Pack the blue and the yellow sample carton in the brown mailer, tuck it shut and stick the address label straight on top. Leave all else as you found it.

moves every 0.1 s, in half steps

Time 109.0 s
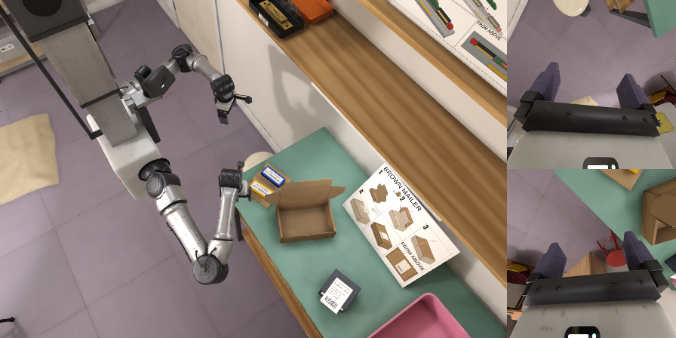C562 R482851408506600505600494493094e461829330 L472843506505600495467497405094e422820570

hold
R500496500 L500496500
R500488500e500488500 L500488500e500488500
R500478500e500476500 L500476500e500476500
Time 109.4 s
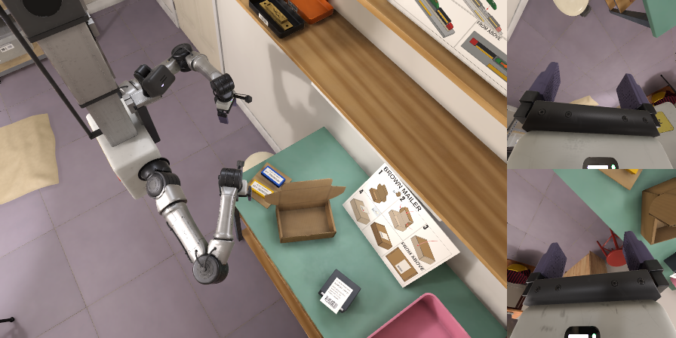C562 R482849408506600505600494493094e461828330 L472841506505600495468497405094e422819570

R500466500e500466500 L500466500e500466500
R500456500e502462500 L500458500e500460500
R500452500e502458502 L500454500e500456498
R500458500e502460500 L500458500e502458498
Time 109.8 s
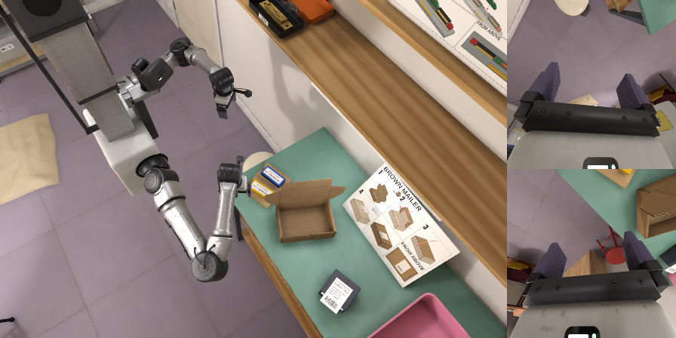C562 R482840408506600505600494493094e461820330 L472832506505600495468497405094e422811570

R500462500e500462500 L500460500e500462500
R500462500e500462500 L500460500e500462500
R500464500e500462500 L500464500e500462500
R500462500e500462500 L500462500e500462500
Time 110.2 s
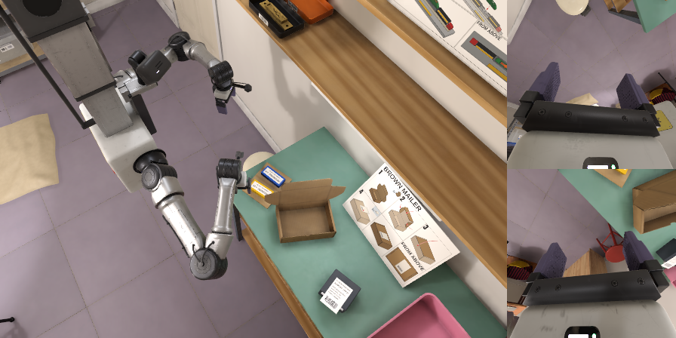C562 R482832408506600505600494493094e461811330 L472823506505600495468497405094e422802570

R500462500e500462500 L500462500e500462500
R502464500e500462500 L500464500e500464500
R500462500e500462500 L500462500e500462500
R500462500e500464500 L500462500e500462500
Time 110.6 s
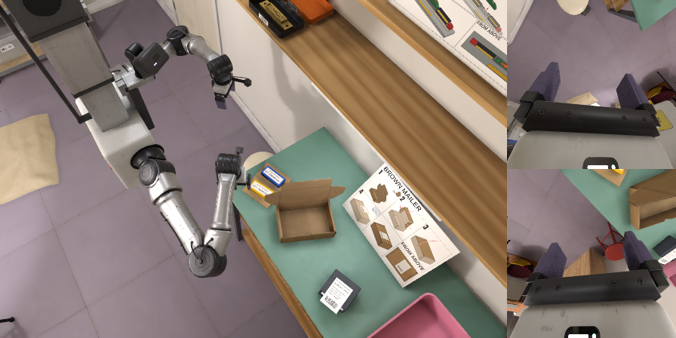C562 R482823408506600505600494493094e461803330 L472815506505600495468497405094e422794570

R500464500e500464500 L500464500e500464500
R500464500e498464500 L500464500e500464500
R500462500e498460500 L500462500e500460500
R500456500e500456500 L500456500e500456500
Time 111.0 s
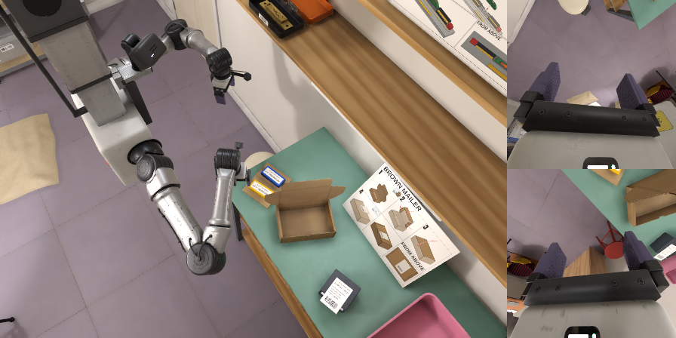C562 R482815408506600505600494493094e461795330 L472806506505600495467497405094e422786570

R500456500e500456500 L500458500e500458500
R500460500e500458500 L500460500e500458500
R500466500e498460498 L500466500e500462500
R500476500e496468498 L500474500e500470500
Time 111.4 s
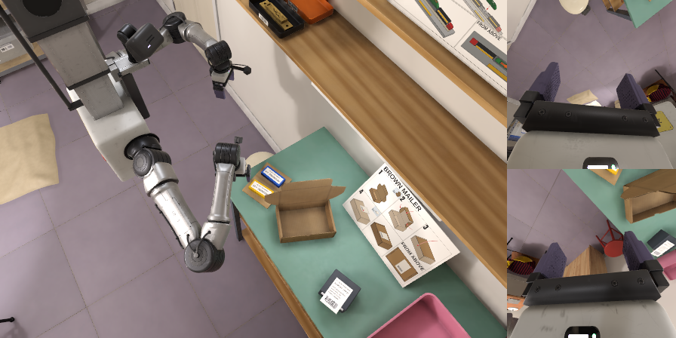C562 R482806408506600505600494493094e461785330 L472798506505600495467497405094e422776570

R500488500e498480500 L500488500
Re500494502
hold
L500498500
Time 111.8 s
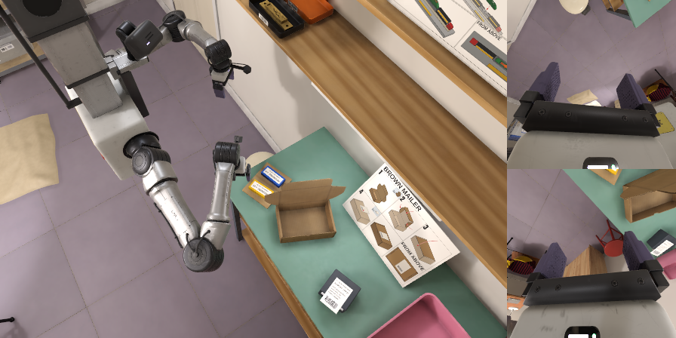C562 R482806408506600505600494493094e461783330 L472797506505600495467497405094e422775570

hold
R500498500
B500502506
B500506520
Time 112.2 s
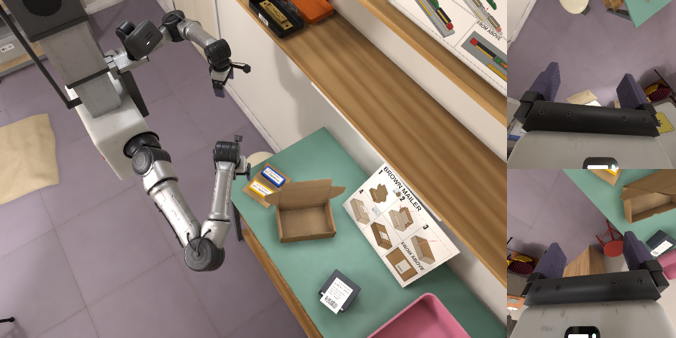C562 R482805410506600505600494494094e461783330 L471797507505600495469497405094e421775571

B500511538
B500516552
B501519560
B502518559
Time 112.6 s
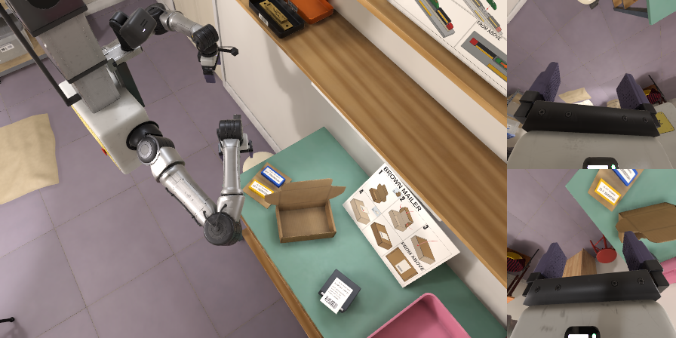C562 R484806434505600506599494510094e475783350 L457797529505600496484497401094e401775582

B502515551
B502511537
B502506519
hold
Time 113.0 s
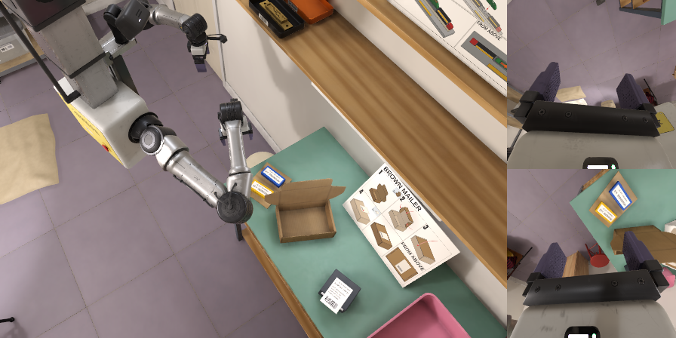C562 R484806449504600507598494519094e485783367 L448797541506600497494497400094e384775589

hold
hold
hold
hold
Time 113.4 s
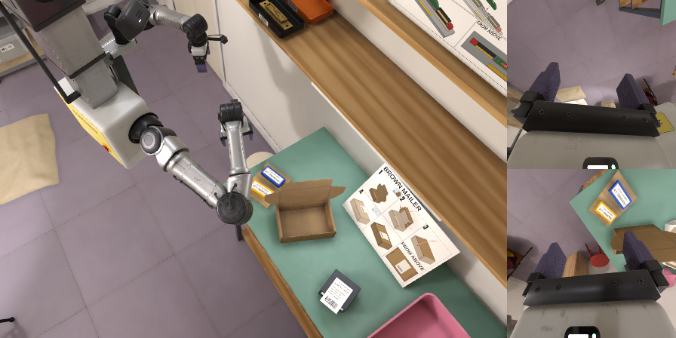C562 R484806448504600507598494519094e484783367 L449797540506600497493497400094e384775589

hold
R505504494506512501500
R509508489512524501500
R511512485516528502500e468544475
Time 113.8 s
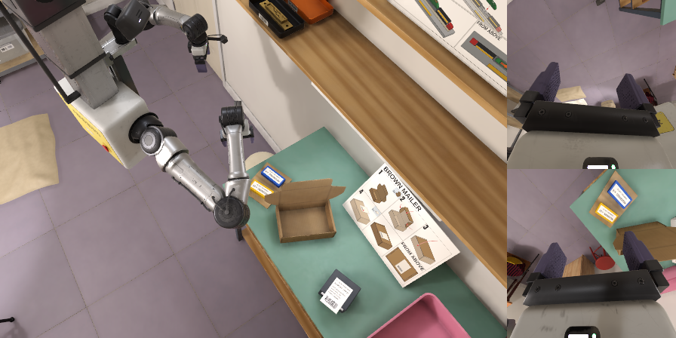C562 R486807447505599512600494507094e482786365 L449797540506600497493497400094e384775589

R516516481518528502497e460550472
R518518482520530502500
R518518480520530502495
R520518480520530502500
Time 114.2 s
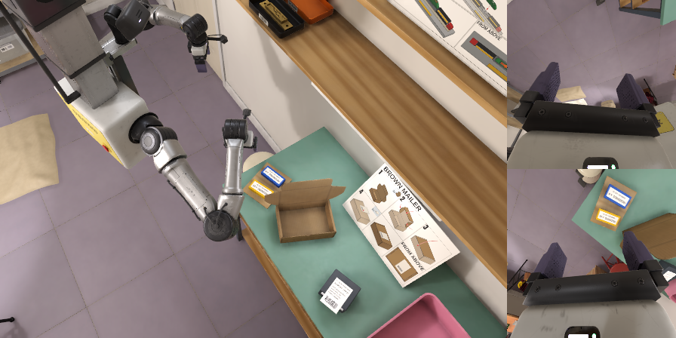C562 R489811443507596525599497484089e472797358 L449797540506600497493497400094e384775589

R520520482520530502500
R520522482518530502500
R520522484518532502497
R522524484516532500500
